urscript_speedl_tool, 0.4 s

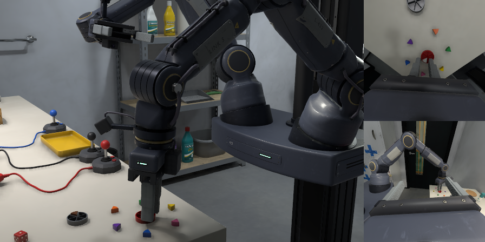R -130 40 1034, 60 7 -80, -78 -17 -60, 110. L -56 322 646, -7 100 2, 25 0 97, 21. Camera 1145, 0 25 97, 100 1 0

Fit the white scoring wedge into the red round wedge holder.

speedl(in_tool([0.000, 0.000, 0.000, 0.00, 0.00, 0.00]), a=5) # right
rq_move(0) # right
speedl(in_tool([-0.002, 0.007, -0.077, 0.00, 0.37, 0.00]), a=5) # left
rq_move(126) # left
